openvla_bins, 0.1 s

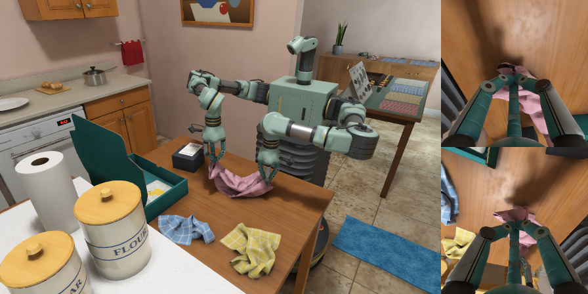R -25 44 1030, 1 87 49, 75 -34 57, 0, tips 0 -6 147, 8 4 148, -5 3 145. L 187 125 1027, 2 87 49, -23 48 -85, 0, tips 0 8 148, 5 -6 148, -6 -5 147. Base. Camera 710, -1 -87 -50

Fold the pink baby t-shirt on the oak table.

127 122 129 126 135 133 82 128 128 128 128 128 128 128 128 128 129 120 121 127 133 132 84 128 128 128 128 128 128 128 128 128 128 128 128
